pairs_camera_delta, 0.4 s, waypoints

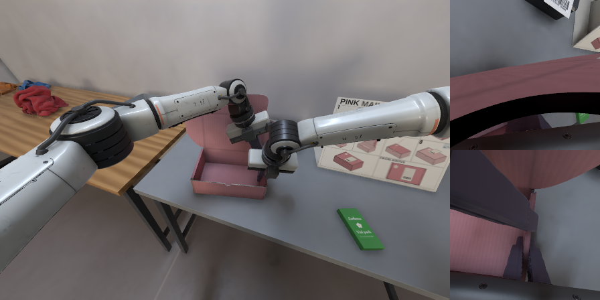R 135 102 547, 3 50 87, 99 8 -8, 9. L 135 33 534, 45 71 54, 89 -29 -36, 0. Base. Head 0 40. Camera 1239, 0 -77 -64

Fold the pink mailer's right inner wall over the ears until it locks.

R: position x=-2 y=+4 z=+3 rotation rx=-0.5 ry=-0.1 rz=+0.3 grip=-1 | L: position x=-10 y=+22 z=+20 rotation rx=-0.3 ry=-0.6 rz=+0.7 | base forward=+0 left=+0 turn_left=+0.0 | head pan=+0.6 tilt=+0.0
